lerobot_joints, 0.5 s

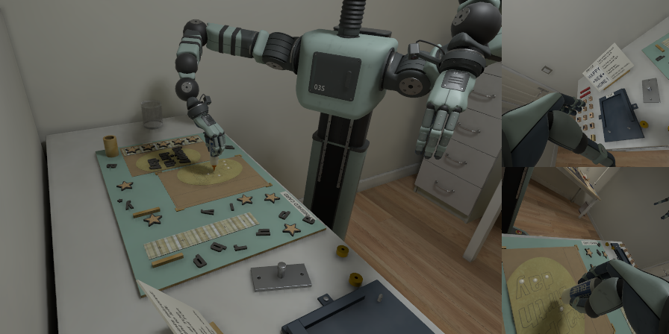R joints 124 77 45 119 48 -25 -129, 365 -265 93, 0 0 -100, 10 99 0, 21, tips 13 23 104, 18 56 105, 3 56 105, -10 51 102. L joints 153 52 53 104 70 -11 -40, 504 295 347, 0 0 -100, -100 0 0, 81, tips 13 10 103, 18 -89 104, 3 -89 105, -11 -90 102. Torso joints 745. Base. Camera 1115 298 584, -75 -43 -50, -52 85 5
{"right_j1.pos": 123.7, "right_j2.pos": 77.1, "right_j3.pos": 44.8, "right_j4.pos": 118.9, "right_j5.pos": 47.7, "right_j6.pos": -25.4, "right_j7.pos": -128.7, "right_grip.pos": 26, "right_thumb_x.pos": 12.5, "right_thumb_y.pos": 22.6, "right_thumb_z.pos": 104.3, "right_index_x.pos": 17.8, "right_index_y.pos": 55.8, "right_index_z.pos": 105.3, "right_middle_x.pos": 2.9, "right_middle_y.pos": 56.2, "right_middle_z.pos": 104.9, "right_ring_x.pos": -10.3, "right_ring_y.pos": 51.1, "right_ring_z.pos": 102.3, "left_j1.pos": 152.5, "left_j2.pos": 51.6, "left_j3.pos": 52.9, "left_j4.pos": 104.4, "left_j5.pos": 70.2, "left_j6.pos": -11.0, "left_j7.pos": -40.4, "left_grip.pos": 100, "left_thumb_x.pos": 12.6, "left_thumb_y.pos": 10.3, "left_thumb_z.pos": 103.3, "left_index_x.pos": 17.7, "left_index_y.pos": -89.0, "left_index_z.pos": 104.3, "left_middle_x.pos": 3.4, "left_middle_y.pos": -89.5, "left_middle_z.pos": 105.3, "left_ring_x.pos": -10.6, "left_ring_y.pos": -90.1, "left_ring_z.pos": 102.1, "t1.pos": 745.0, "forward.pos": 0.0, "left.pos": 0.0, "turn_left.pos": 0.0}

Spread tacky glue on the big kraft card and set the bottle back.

{"right_j1.pos": 125.1, "right_j2.pos": 78.5, "right_j3.pos": 44.7, "right_j4.pos": 119.1, "right_j5.pos": 49.7, "right_j6.pos": -26.1, "right_j7.pos": -129.6, "right_grip.pos": 7, "right_thumb_x.pos": 12.3, "right_thumb_y.pos": 30.9, "right_thumb_z.pos": 102.3, "right_index_x.pos": 17.0, "right_index_y.pos": 49.8, "right_index_z.pos": 103.3, "right_middle_x.pos": 3.5, "right_middle_y.pos": 53.1, "right_middle_z.pos": 104.4, "right_ring_x.pos": -10.4, "right_ring_y.pos": 51.8, "right_ring_z.pos": 102.3, "left_j1.pos": 152.5, "left_j2.pos": 51.6, "left_j3.pos": 52.9, "left_j4.pos": 104.4, "left_j5.pos": 70.2, "left_j6.pos": -11.0, "left_j7.pos": -40.3, "left_grip.pos": 100, "left_thumb_x.pos": 12.6, "left_thumb_y.pos": 10.3, "left_thumb_z.pos": 103.3, "left_index_x.pos": 17.7, "left_index_y.pos": -89.0, "left_index_z.pos": 104.3, "left_middle_x.pos": 3.4, "left_middle_y.pos": -89.5, "left_middle_z.pos": 105.3, "left_ring_x.pos": -10.6, "left_ring_y.pos": -90.1, "left_ring_z.pos": 102.1, "t1.pos": 745.0, "forward.pos": -0.2, "left.pos": 0.0, "turn_left.pos": 0.0}
